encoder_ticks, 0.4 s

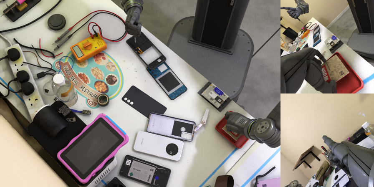R joints 15 81 -70 132 86 52 48, 387 -186 227, 42 90 11, 89 -43 15, 0, tips 59 78 67, 19 36 49, 5 34 43, -10 34 39, -23 30 41. L joints 73 33 -99 55 127 -73 -105, 538 188 42, 0 0 -100, 41 91 0, 35, tips 12 -6 95, 13 -71 95, 5 -38 53, -8 -36 47, -18 -35 43. Torso joints 718. Base. Camera 1045 67 1380, -36 -16 -92, -34 94 -3
2213,2964,1257,3549,3031,2642,2591,0,59,78,67,19,36,49,5,34,43,-10,34,39,-23,30,41,2877,2422,927,2673,3498,1223,854,35,12,-6,95,13,-71,95,5,-38,53,-8,-36,47,-18,-35,43,718,0,0,2048

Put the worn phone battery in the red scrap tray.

2213,2964,1257,3549,3031,2642,2591,0,54,81,67,19,37,47,5,37,44,-10,35,39,-24,31,40,2856,2413,932,2647,3495,1226,833,20,13,-16,94,14,-60,93,5,-38,53,-8,-36,47,-18,-35,42,718,0,0,2048
